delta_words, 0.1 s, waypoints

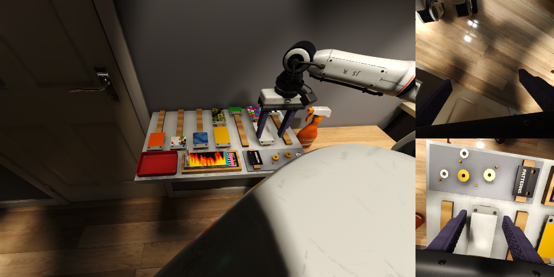R 220 408 419, 0 100 0, -100 0 -6, 68. L -404 205 16, 0 100 0, -76 0 -65, 128. Base. Head -40 46. Camera 459, 0 72 70, 100 0 0

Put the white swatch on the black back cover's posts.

R down 1 tipaway 0 L right 0 B500500500
